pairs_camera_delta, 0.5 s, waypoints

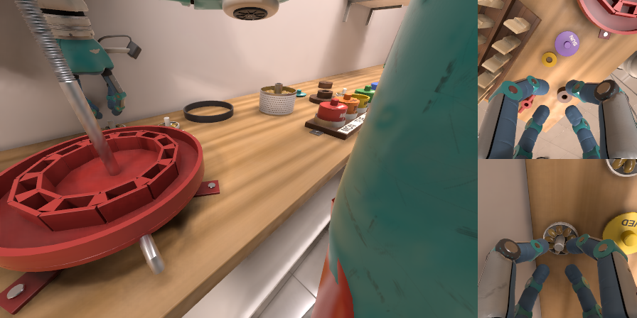R -288 -108 365, -10 76 64, -7 64 -77, 30, tips 0 -22 123, 22 0 123, 0 21 123, -22 0 123. L -295 -30 11, 0 83 56, 82 -32 47, 30, tips 0 21 123, 21 0 123, 0 -22 123, -22 0 123. Base. Head -54 34. Camera 172, 0 -83 -56

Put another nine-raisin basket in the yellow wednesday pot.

R: position x=-1 y=+14 z=+13 rotation rx=+0.0 ry=+0.0 rz=+0.1 grip=-14 thumb thumb_x=+0 thumb_y=+8 thumb_z=+0 index index_x=-8 index_y=+0 index_z=+1 middle middle_x=+0 middle_y=-8 middle_z=+1 ring ring_x=+9 ring_y=+0 ring_z=+0 | L: position x=+0 y=+0 z=+0 grip=-1 thumb thumb_x=+0 thumb_y=-1 thumb_z=+0 index index_x=+0 index_y=+0 index_z=+0 middle middle_x=+0 middle_y=-1 middle_z=-1 ring ring_x=+0 ring_y=+0 ring_z=+0 | base forward=+0 left=+0 turn_left=+0.0
